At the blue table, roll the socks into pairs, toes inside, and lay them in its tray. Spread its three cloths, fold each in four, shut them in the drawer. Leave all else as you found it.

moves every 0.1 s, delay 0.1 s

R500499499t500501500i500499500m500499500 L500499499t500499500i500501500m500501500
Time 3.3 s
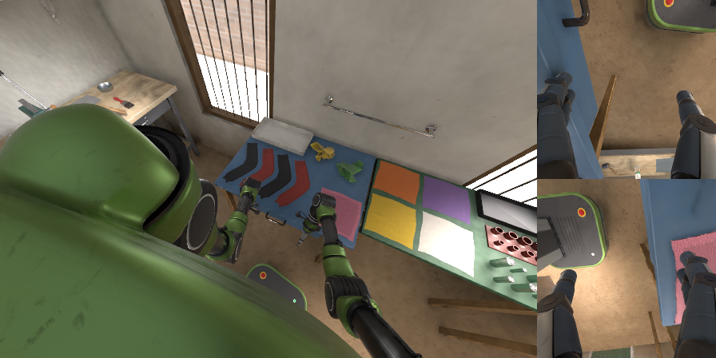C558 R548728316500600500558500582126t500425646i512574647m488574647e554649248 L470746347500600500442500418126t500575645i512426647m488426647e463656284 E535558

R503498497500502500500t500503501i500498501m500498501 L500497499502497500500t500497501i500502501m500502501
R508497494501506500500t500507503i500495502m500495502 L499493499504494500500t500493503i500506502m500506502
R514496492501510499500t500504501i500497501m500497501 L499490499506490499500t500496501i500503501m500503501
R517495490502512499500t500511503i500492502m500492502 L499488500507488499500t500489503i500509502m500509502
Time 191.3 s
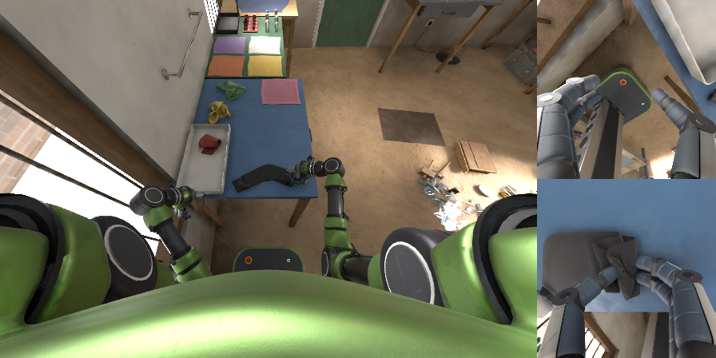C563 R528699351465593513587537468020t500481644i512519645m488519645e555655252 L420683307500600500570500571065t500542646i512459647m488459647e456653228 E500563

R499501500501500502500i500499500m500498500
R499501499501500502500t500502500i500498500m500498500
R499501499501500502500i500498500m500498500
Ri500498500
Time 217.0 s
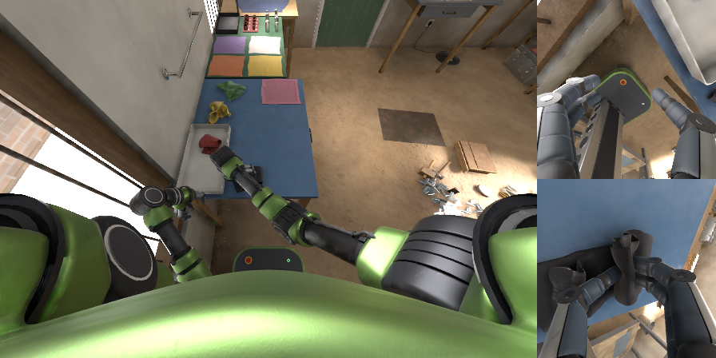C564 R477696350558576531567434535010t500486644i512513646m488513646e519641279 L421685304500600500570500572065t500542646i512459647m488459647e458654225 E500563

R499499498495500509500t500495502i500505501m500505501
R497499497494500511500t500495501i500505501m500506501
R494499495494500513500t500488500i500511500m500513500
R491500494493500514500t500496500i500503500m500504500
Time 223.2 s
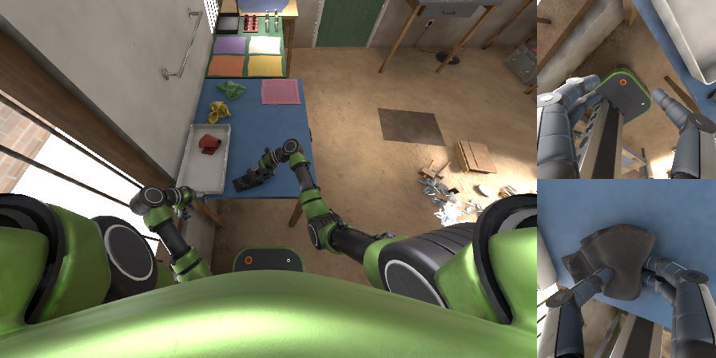C563 R489698357463593494591538516034t500474645i512524646m488524646e548649279 L422683309500600500570500571065t500542646i512459647m488459647e458652230 E500563

R499502498t500504499
Ri500498500m500498500
R499501498t500503500i500498500m500498500
Rt500503500
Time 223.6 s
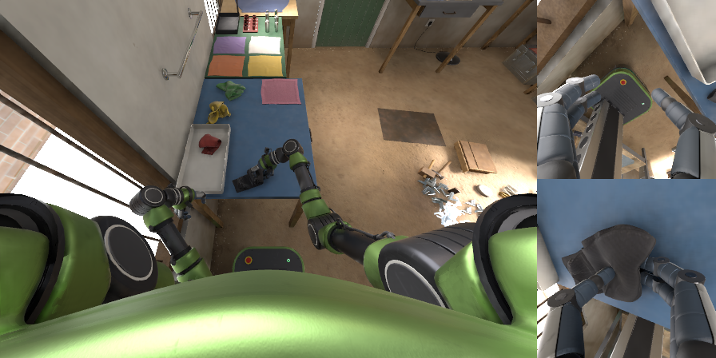C563 R487699355462592494591538516027t500477644i512521645m488521645e546649278 L421683307500600500570500571065t500542646i512459647m488459647e456653228 E500563

Rt500503500
Rt500504499i500498500m500498500
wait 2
Ri500498500
Rt500503500
Rm500499500
R502499500500500499500
R505496502501499496500t500504499i500498500m500498500
R508492505502498492500
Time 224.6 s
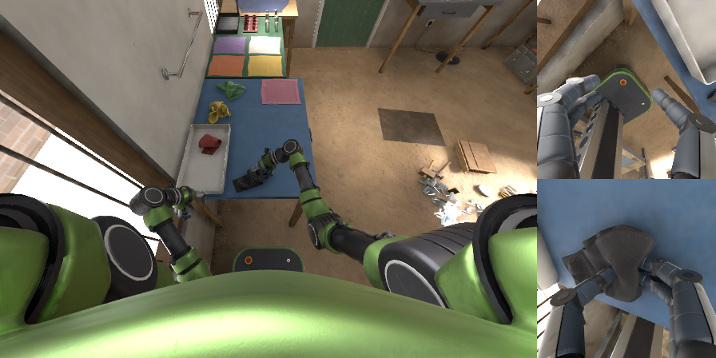C563 R487699355462592494591538516024t500478645i512520646m488519646e546649278 L421683307500600500570500571065t500542646i512459647m488459647e457653228 E500563

R509488506502498489500i500497500m500498500
R509487506502498487500m500498500
R507487505503497486500t500503500
R504488503503496486500i500498500m500498500
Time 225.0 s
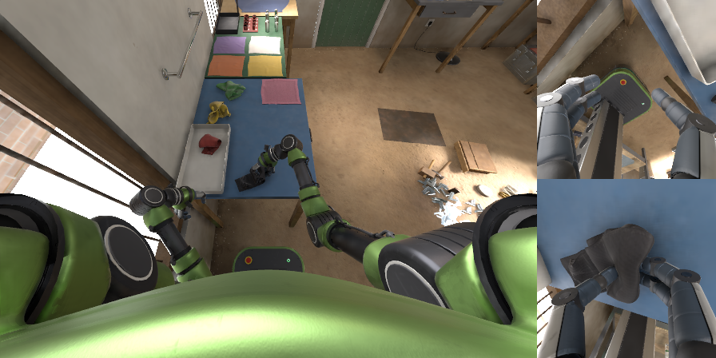C564 R490697354473596495594527519019t500481644i512517646m488518646e546650277 L421685304500600500570500572065t500542646i512459647m488459647e457654225 E500563

R500489500504496485500
R497489499504495485500t500503500i500497500m500497500
R495490497505494484500i500497499
R493491497505494484500m500497499
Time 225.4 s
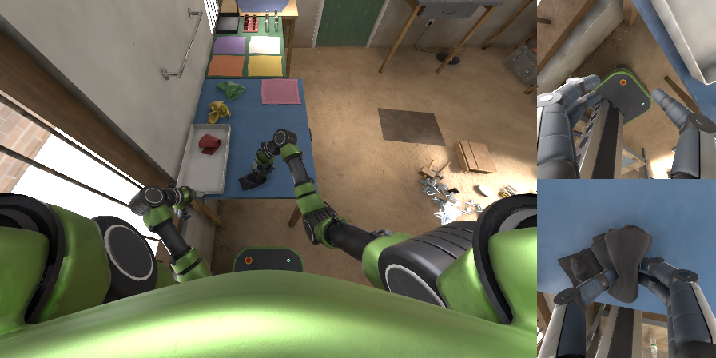C564 R491693355491600498597510524016t500483644i512516646m488516646e542649279 L421685304500600500570500572065t500542646i512459647m488459647e458654225 E500563

R491492496505494484500t500503499i500497499m500497499
R490493496505494483500
R490495495505494483500
R489498494505493483500
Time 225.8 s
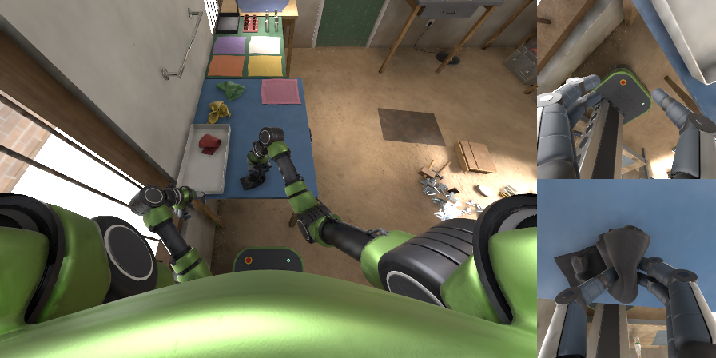C564 R489691354510599505594489531013t500484644i512514646m488515646e537647280 L421685304500600500570500572065t500542646i512459647m488459647e458654225 E500563

R487500493506493484500
R486501492507492485500
R485502491507492485500
R485503491507492485500
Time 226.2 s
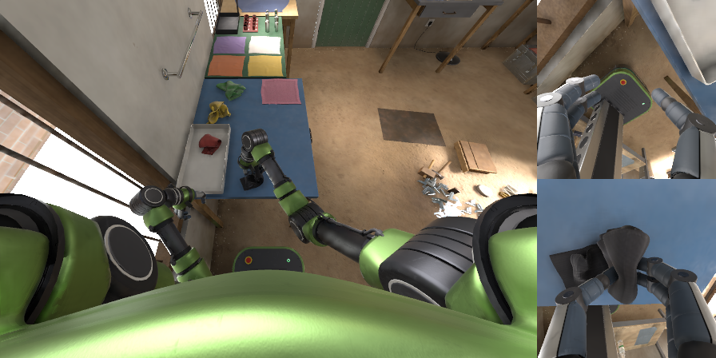C564 R485691352529595513587468538013t500484644i512514646m488515646e531646280 L421685304500600500570500572065t500542646i512459647m488459647e458654225 E500563

R485504492507493486500
R486505492507493487500
R488505493507494487500
R489506493507494488500
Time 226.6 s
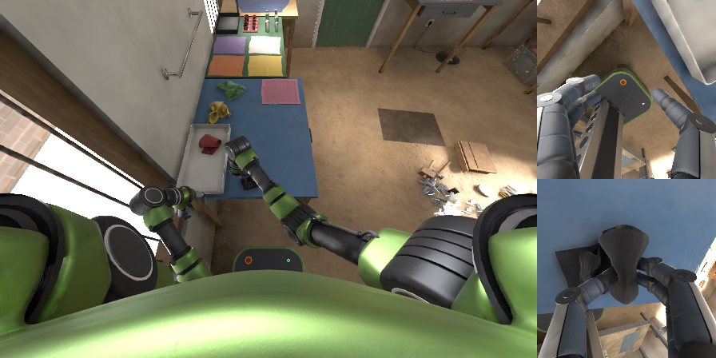C564 R480692350543587524576450541013t500485644i512514646m488515646e525644278 L421685304500600500570500572065t500542646i512459647m488459647e458654225 E500563

R490507493507494489500
R491508494507494490500
R492508494506495491500
R494506495505496492500
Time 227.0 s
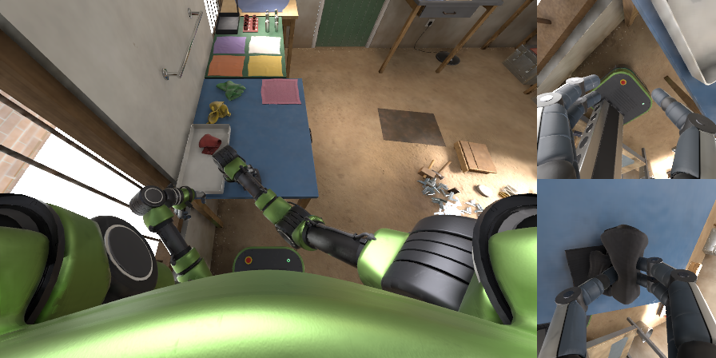C564 R476694348553578535565437542013t500485644i512514646m488515646e521644276 L421685304500600500570500572065t500542646i512459647m488459647e458654225 E500563

hold
R499501498
hold
hold
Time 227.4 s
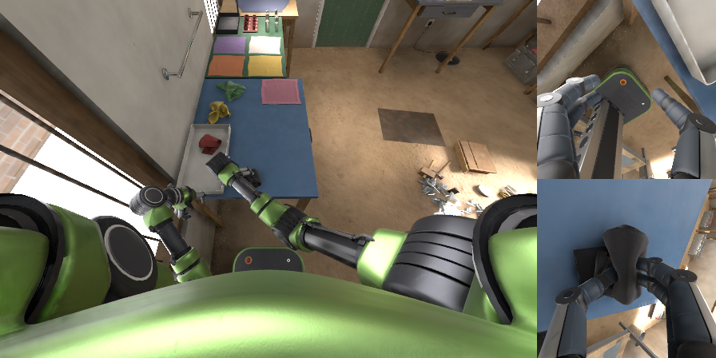C563 R474694350557572540559431541013t500485644i512514646m488515646e518642278 L421683307500600500570500571065t500542646i512459647m488459647e457653228 E500563

R501500499500500500500
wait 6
R500499499498500503500
R499499498496500506500t500501500i500499500m500499500
R497499497494500509500t500498501i500502501m500502501
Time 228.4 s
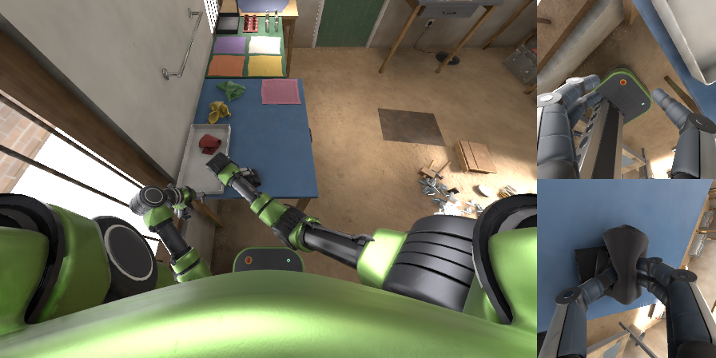C563 R474695350556573539560431541013t500485644i512514646m488515646e518642278 L421683307500600500570500571065t500542646i512459647m488459647e457653227 E500563

R496499496493500510500t500494501i500506501m500506501
R494498495493500511500t500489501i500511501m500510501
R493499493492500512500t500494500i500506500m500506500
R492499493492500513500t500490500i500510500m500510500
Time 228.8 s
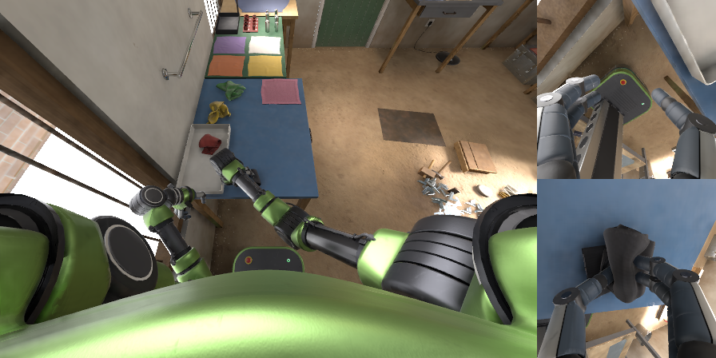C564 R473696346548581533567442547024t500479645i512520647m488520647e521644276 L421685304500600500570500572065t500542646i512459647m488459647e458654225 E500563

R494499494491500513500t500497500i500504500m500504500
R496498497491500514500t500492500i500508500m500508500
R500497499490500514500t500496500i500504500m500503500
R502495500490500514500t500494500i500506500m500505500
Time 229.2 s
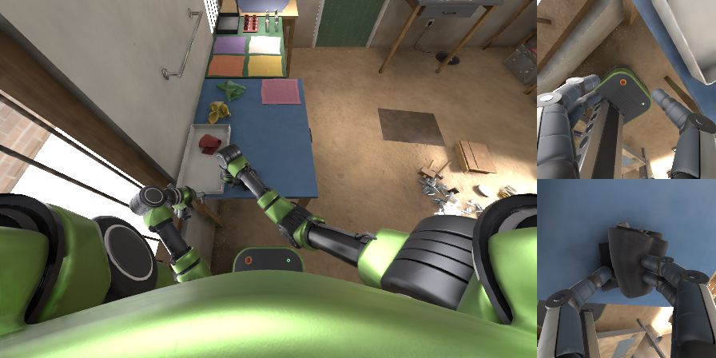C563 R469695346534591524575458552039t500471645i512528647m488528647e523643279 L421683307500600500570500571065t500542646i512459647m488459647e457653228 E500563

R503493500490500514500
R503491501490500514500t500497500i500503500m500504500
R504489501491500515500t500497500i500503500m500503500
R504487502491500514500
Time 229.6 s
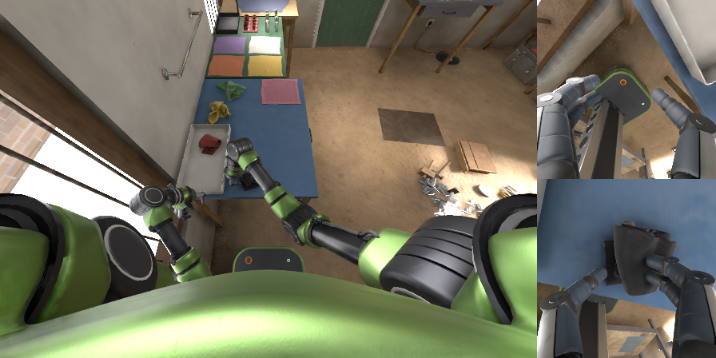C564 R470694344518597513580478556050t500466645i512533647m488533647e527645279 L421685304500600500570500572065t500542646i512459647m488459647e458654225 E500563

R505486502491500514500t500497500i500503500m500503500
R505484502491500513500i500502500m500502500
R505484502491500513500i500502500m500502500
R506483502492500512500
